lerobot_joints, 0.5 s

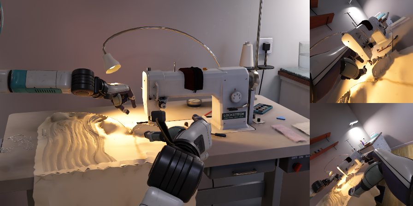R joints 34 21 -6 121 -110 60 -123, 538 -42 244, -2 99 -17, 99 4 13, 93, tips 15 -10 122, 21 103 119, 4 105 123, -13 105 119, -28 101 98. L joints 64 77 -59 99 27 -49 68, 638 503 110, 40 17 -90, -82 -38 -44, 0, tips 17 -41 122, 21 -76 123, 5 -29 82, -8 -26 74, -18 -28 68. Torso joints 264. Camera 181 -726 532, 40 87 -29, 91 -41 1
{"right_j1.pos": 34.3, "right_j2.pos": 20.7, "right_j3.pos": -5.8, "right_j4.pos": 121.0, "right_j5.pos": -110.1, "right_j6.pos": 59.8, "right_j7.pos": -123.3, "right_grip.pos": 100, "right_thumb_x.pos": 14.8, "right_thumb_y.pos": -9.7, "right_thumb_z.pos": 122.0, "right_index_x.pos": 21.3, "right_index_y.pos": 103.4, "right_index_z.pos": 119.1, "right_middle_x.pos": 3.9, "right_middle_y.pos": 105.1, "right_middle_z.pos": 122.9, "right_ring_x.pos": -12.6, "right_ring_y.pos": 105.4, "right_ring_z.pos": 119.5, "right_little_x.pos": -28.4, "right_little_y.pos": 101.5, "right_little_z.pos": 98.4, "left_j1.pos": 64.0, "left_j2.pos": 76.7, "left_j3.pos": -58.7, "left_j4.pos": 98.9, "left_j5.pos": 27.1, "left_j6.pos": -49.5, "left_j7.pos": 67.5, "left_grip.pos": 0, "left_thumb_x.pos": 17.0, "left_thumb_y.pos": -41.4, "left_thumb_z.pos": 122.4, "left_index_x.pos": 21.1, "left_index_y.pos": -76.1, "left_index_z.pos": 123.4, "left_middle_x.pos": 5.1, "left_middle_y.pos": -29.4, "left_middle_z.pos": 81.7, "left_ring_x.pos": -8.2, "left_ring_y.pos": -25.7, "left_ring_z.pos": 74.2, "left_little_x.pos": -18.0, "left_little_y.pos": -28.0, "left_little_z.pos": 67.7, "t1.pos": 263.7}

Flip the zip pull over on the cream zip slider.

{"right_j1.pos": 34.3, "right_j2.pos": 20.8, "right_j3.pos": -5.8, "right_j4.pos": 121.1, "right_j5.pos": -110.1, "right_j6.pos": 59.8, "right_j7.pos": -123.2, "right_grip.pos": 100, "right_thumb_x.pos": 14.8, "right_thumb_y.pos": -9.7, "right_thumb_z.pos": 122.0, "right_index_x.pos": 21.3, "right_index_y.pos": 103.4, "right_index_z.pos": 119.1, "right_middle_x.pos": 3.9, "right_middle_y.pos": 105.1, "right_middle_z.pos": 122.9, "right_ring_x.pos": -12.6, "right_ring_y.pos": 105.3, "right_ring_z.pos": 119.5, "right_little_x.pos": -28.4, "right_little_y.pos": 101.5, "right_little_z.pos": 98.4, "left_j1.pos": 66.8, "left_j2.pos": 78.0, "left_j3.pos": -58.0, "left_j4.pos": 102.8, "left_j5.pos": 31.6, "left_j6.pos": -55.5, "left_j7.pos": 60.8, "left_grip.pos": 0, "left_thumb_x.pos": 15.3, "left_thumb_y.pos": -43.1, "left_thumb_z.pos": 122.1, "left_index_x.pos": 21.1, "left_index_y.pos": -76.2, "left_index_z.pos": 123.4, "left_middle_x.pos": 5.6, "left_middle_y.pos": -28.2, "left_middle_z.pos": 81.8, "left_ring_x.pos": -8.7, "left_ring_y.pos": -25.6, "left_ring_z.pos": 73.9, "left_little_x.pos": -16.4, "left_little_y.pos": -28.8, "left_little_z.pos": 67.5, "t1.pos": 263.6}
